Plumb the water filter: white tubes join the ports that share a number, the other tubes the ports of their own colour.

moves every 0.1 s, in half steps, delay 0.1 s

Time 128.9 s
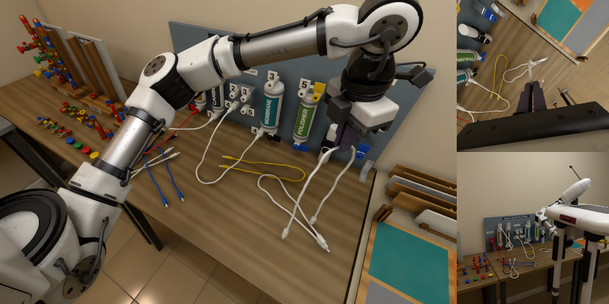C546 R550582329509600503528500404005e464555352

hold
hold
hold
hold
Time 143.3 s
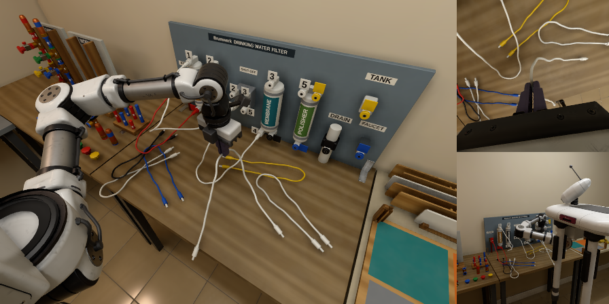C546 R488616362506600507575500434005e395574361

R497438586502516499500
R473474589502516499500
R453514584502518499500
R439550573500516500500e449544489
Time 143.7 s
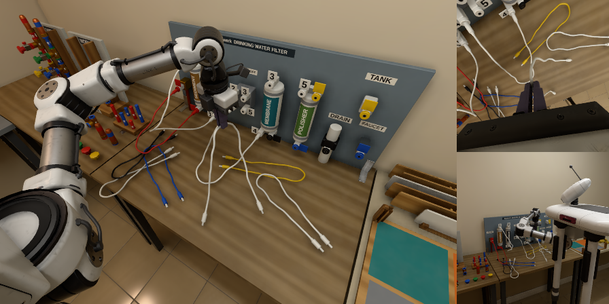C546 R486606379507600506567500426005e397571361

R437572559500512500500e444546484
R438584546500510500500e445548482
R438588540502510499500
R442590537502508499500
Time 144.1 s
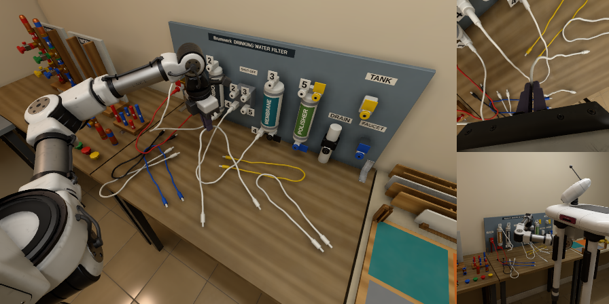C546 R473621391508600505560499420005e387580358

R443592534500506500500
R446596529501504502500e465550479
R448598529500504500500e464544477
R451598526500504500500
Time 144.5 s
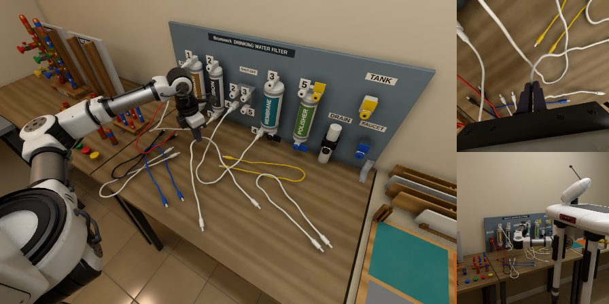C546 R462639397508600505556500417005e378591354

R454596523
R466576518
R474558511
R487530504
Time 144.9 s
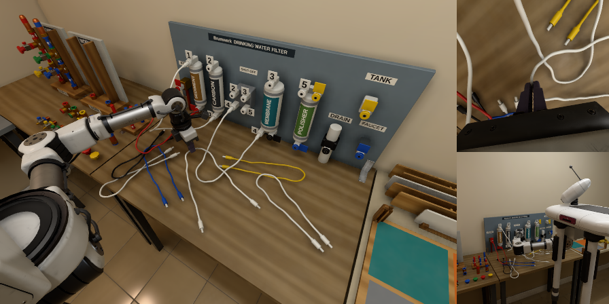C546 R453657401509600505555499416005e373601350

hold
R500500500
hold
hold
R500500500500500500540
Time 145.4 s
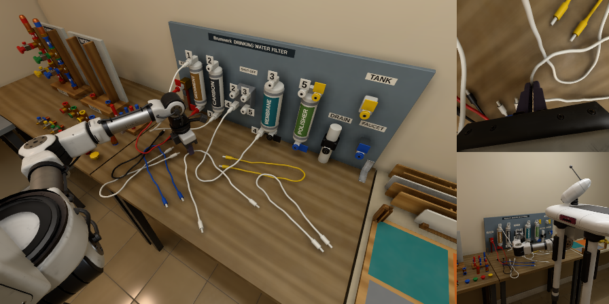C546 R452660402508600505555500416005e372603349

R500500500500500500540
R500500500500500500540
R500500500500500500540
R500500500500500500540
R500500500500500500538
hold
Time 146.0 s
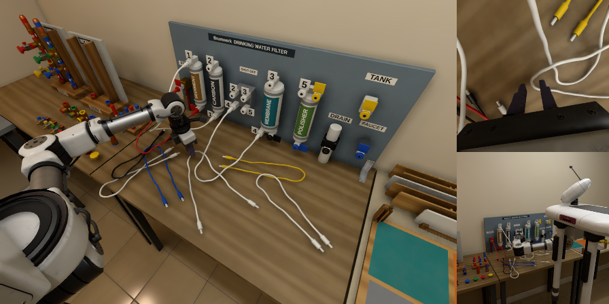C546 R452660402508600505555500416034e372603349

hold
hold
hold
hold
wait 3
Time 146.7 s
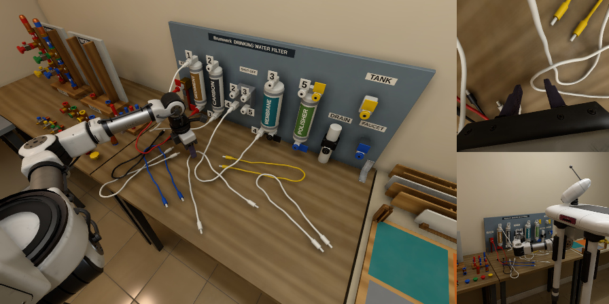C546 R452660402508600505555500416052e372603349

hold
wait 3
R503500495
R510500485
R512480482499500502500e504482505
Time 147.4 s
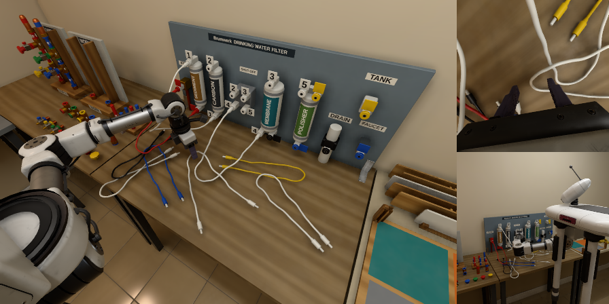C546 R453660401508600505555500416058e372603349

R505442488496500507500e510456514
R500406492494506510500e513438517
R502390483496512507500e507438510
R507408465501528498500
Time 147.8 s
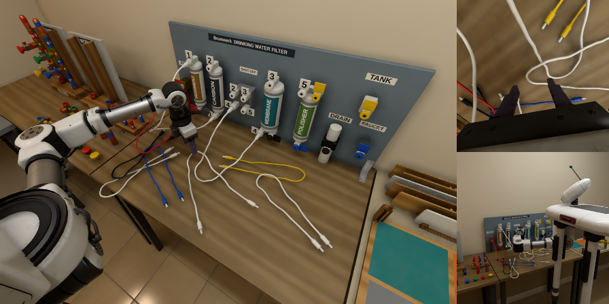C546 R454647398504600503553500415058e374596351

R513450440506546486500
R517492420508562475500
R520512414505568474500e453552457
R521518409502570477500e462552461
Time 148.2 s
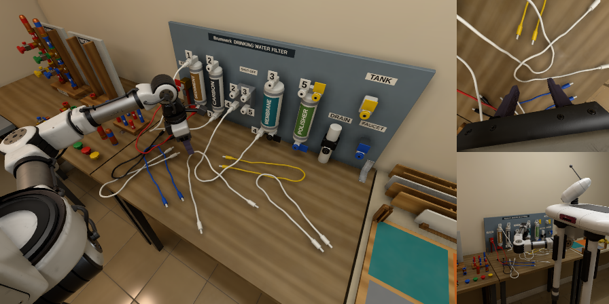C546 R457638386516599503522500403058e368594347

R519518405500570479500e472546466
R519518403497570482500e480544472
R516520402496572487500e491540482
R515518403495572489500e497534488
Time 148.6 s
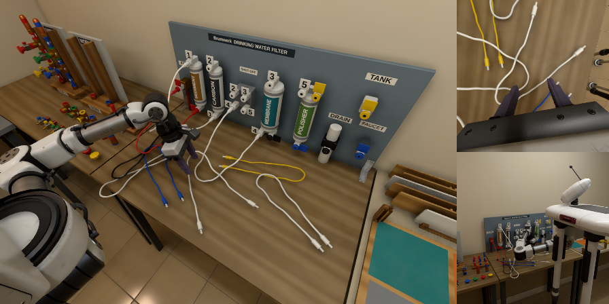C546 R461642367528596492474500403058e362604340

R513520399493570490500
R513520399491570490500
R513522399491570490500
R511524406489570491500
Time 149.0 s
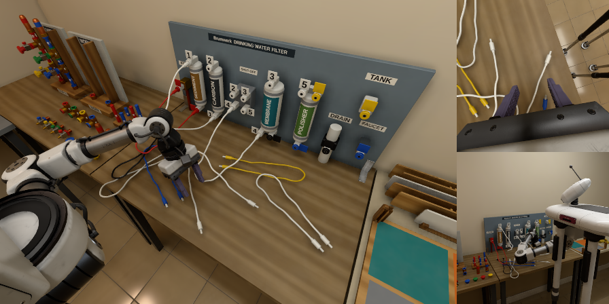C546 R464646347527593474431500428058e363611339

R507528413487568491500e527528513
R505532434488560495500e528522517
R501532460493544498500e525516514
R500524484496528499500e517510510
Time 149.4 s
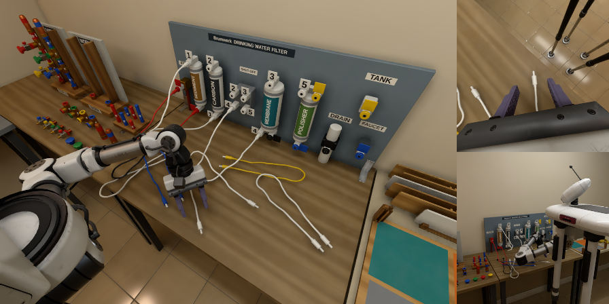C546 R465651331516589458407500464058e368617341

hold
hold
hold
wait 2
R504520501502498499467
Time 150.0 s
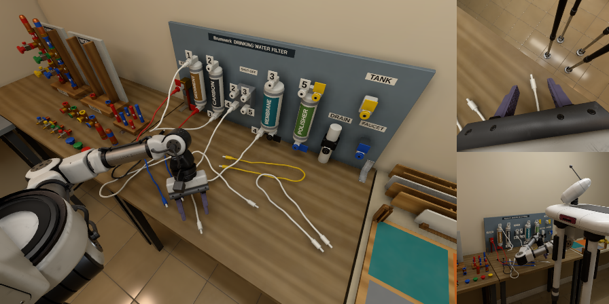C546 R465654330513589455404500472058e370618342

R506540500502496499500
R506556500
R502558501
R502552499500498500500
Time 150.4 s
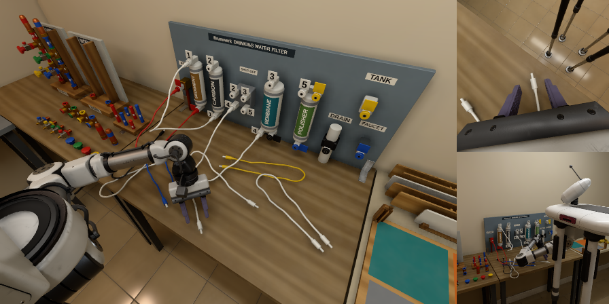C546 R466660330514589456404500470041e370622340

R500542500
R500524500
hold
hold
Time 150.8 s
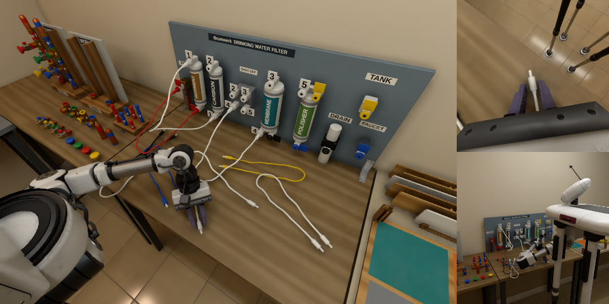C546 R466669330514589456405500470025e370626338

hold
R500500500
hold
hold
R500500500500500500475
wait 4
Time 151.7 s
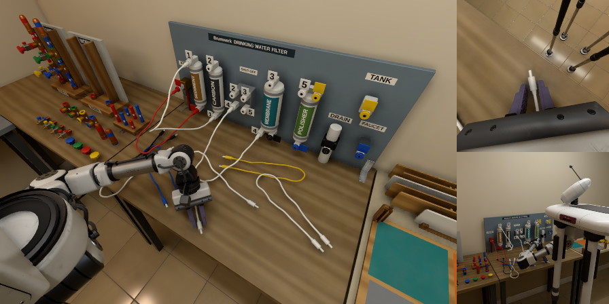C546 R466669330514589456405500470015e370626338

hold
R500482500500498500500
R501452502498494499500e496478509
R500420515498480499500
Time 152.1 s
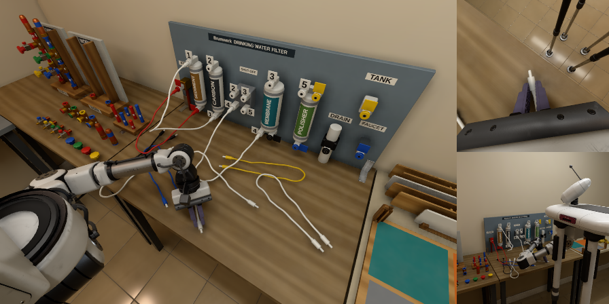C546 R466667330514589456405500469012e370625338

R500400531496460499500
R502398551495444497500
R501410570495436497500
R501422587497432497500e474466489
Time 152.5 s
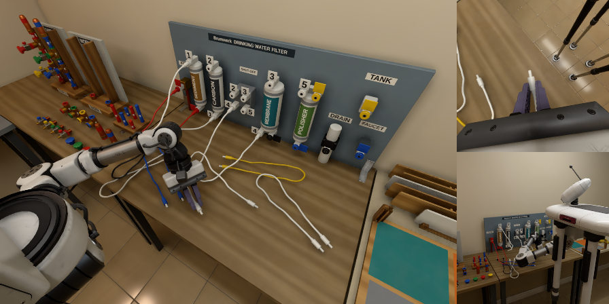C546 R466648337528588460418500443012e366619338

R501430599498432499500e478460496
R501436608500434500500e484456502
R500440612500436500500
R499442615501438502500
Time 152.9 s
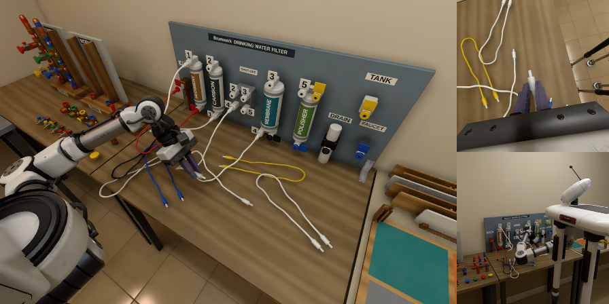C546 R466634357543587476452500412012e362612337

R497444617501438502500
R497444617502440501500e508444521
R495446618502440501500e507442519
R495446618501438502500e517442524
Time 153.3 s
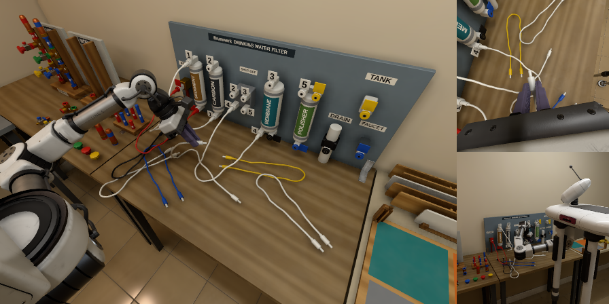C546 R465622381548587496492500400012e363602341

R495446618501438502500e521444525
R495448616501436502500e526440528
R493446616501436502500e533438528
R492448614501436502500e537438527
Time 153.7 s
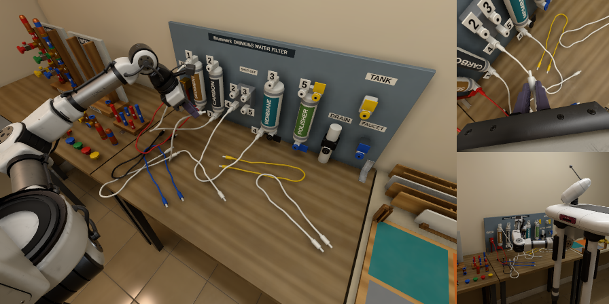C546 R464612404544588516535500406012e367591346

R494448614501436502500e545436529
R497454611501436502500e554442531
R504454611500440500500e565446534
R508464597500452500500e567454531
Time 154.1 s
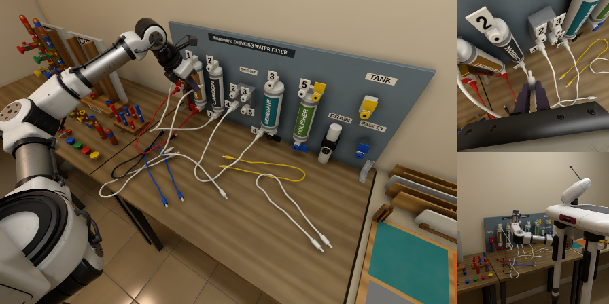C546 R463601427533588533572500431012e376578352

R513478575501470502500
R513492546501484502500
R508500521
hold
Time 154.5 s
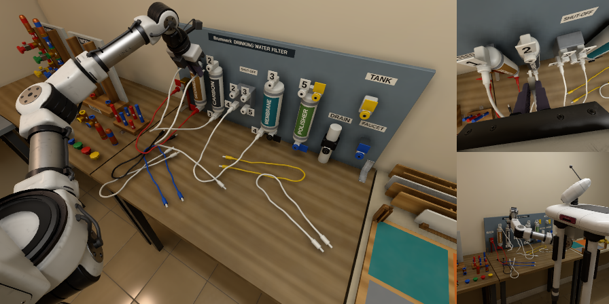C546 R465597440525589539584500446012e388572358

hold
hold
hold
hold
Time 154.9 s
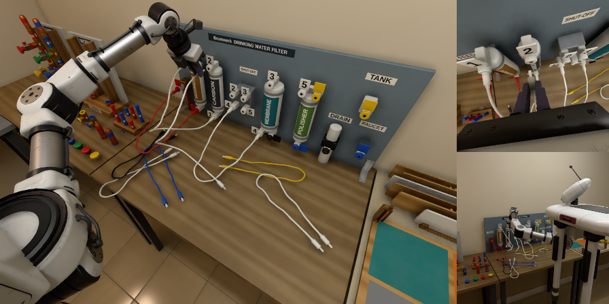C546 R465597441525588539584500446012e388572358

hold
hold
hold
hold
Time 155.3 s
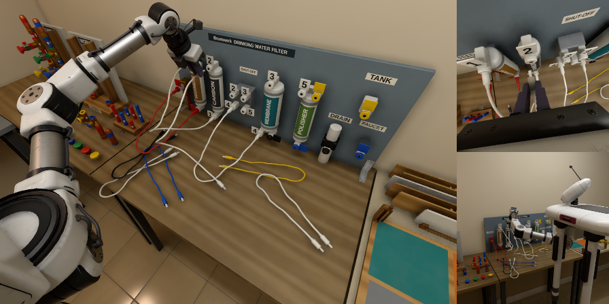C546 R465597441525589539584500446012e388572358

R509500502502500499500
R518500503
R519500509
R514500513
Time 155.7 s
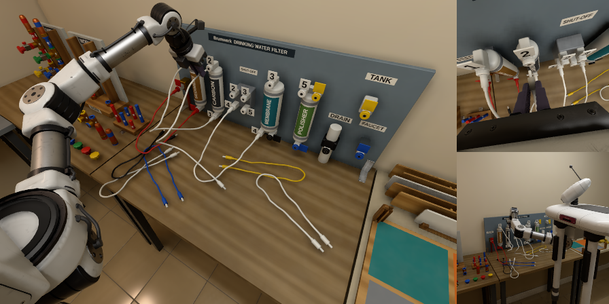C546 R467597441526588540584500446012e389572358

R510500512
R507500510
R505500509
R505500509
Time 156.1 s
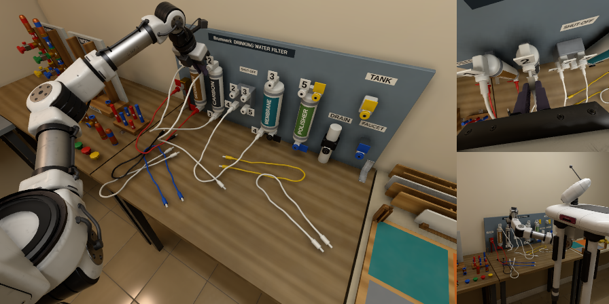C546 R469597443525588540584500446012e392572360

hold
hold
R503500503502500499500
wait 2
R510500512
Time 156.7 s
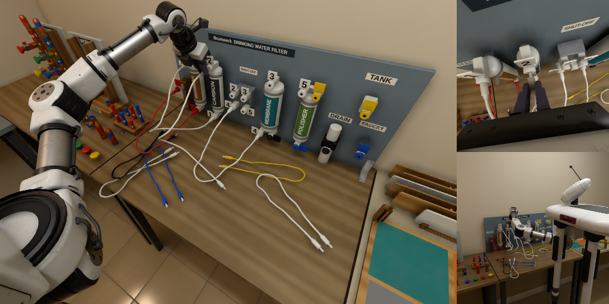C546 R469597444525588540584500446012e394572360

R514500521
R520500528
R521502531
R518502528
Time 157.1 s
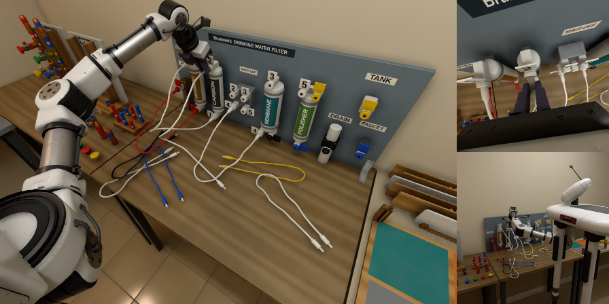C546 R471597446524589538584500446012e397572361

hold
R511502518
R507502509e484500496
R503502503e477502492
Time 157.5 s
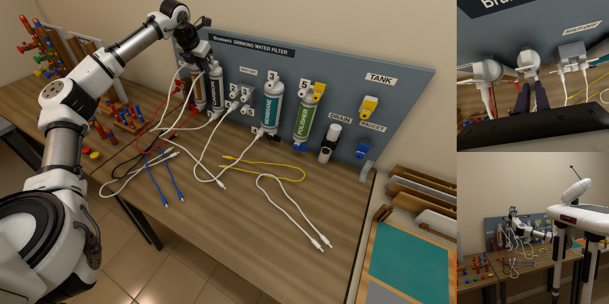C546 R471597446524590537584500446012e399572362

R500500500e482502495
R500500500e489502497
R502500499
hold
